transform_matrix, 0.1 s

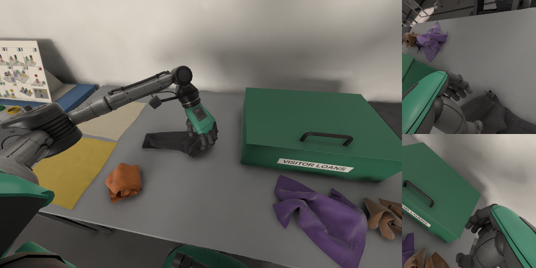R 427 -374 283, 0 0 -100, 98 21 0, 47, tips 15 16 124, 21 78 125, 4 78 125, -13 78 122, -27 80 109. L 462 170 61, 9 16 -98, 47 86 18, 52, tips 15 -13 124, 21 -81 125, 4 -80 125, -13 -81 122, -28 -83 109. Base. Head 19 40. Camera 141 27 478, 62 25 -74, 32 -95 -5
right matrix: -0.214 0.977 -0.002 0.427 0.977 0.214 -0.001 -0.374 -0.001 -0.002 -1.000 0.283; gripper: 0.047; thumb: 0.015 0.016 0.124; index: 0.021 0.078 0.125; middle: 0.004 0.078 0.125; ring: -0.013 0.078 0.122; little: -0.027 0.080 0.109
left matrix: -0.878 0.471 0.087 0.462 0.479 0.864 0.157 0.170 -0.002 0.180 -0.984 0.061; gripper: 0.052; thumb: 0.015 -0.013 0.124; index: 0.021 -0.081 0.125; middle: 0.004 -0.080 0.125; ring: -0.013 -0.081 0.122; little: -0.028 -0.083 0.109
base: 0.000 0.000 0.000
head: 0.331 0.700

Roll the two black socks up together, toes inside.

right matrix: -0.214 0.977 -0.002 0.427 0.977 0.214 -0.002 -0.374 -0.001 -0.002 -1.000 0.283
left matrix: -0.878 0.477 0.040 0.463 0.479 0.875 0.068 0.176 -0.003 0.079 -0.997 0.056; gripper: 0.056; thumb: 0.015 -0.011 0.124; index: 0.021 -0.083 0.125; middle: 0.004 -0.082 0.125; ring: -0.013 -0.083 0.122; little: -0.028 -0.085 0.109
